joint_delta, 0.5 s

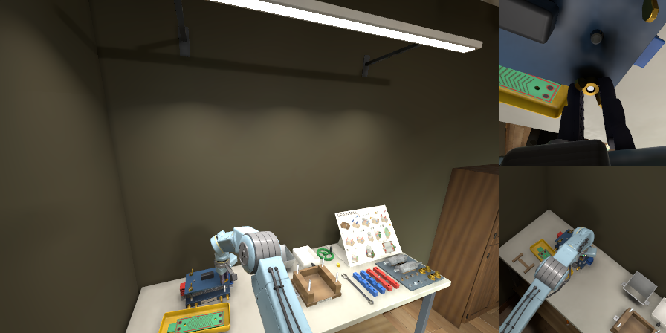R joints -1 56 13 71 -31 65 -36, 691 93 95, -1 0 -100, 58 -82 -1, 15. Torso joints 582. Base. Camera 29 158 773, 94 -27 -21, -28 -96 0

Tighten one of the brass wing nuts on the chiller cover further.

R438502382482615499927496 B500500500
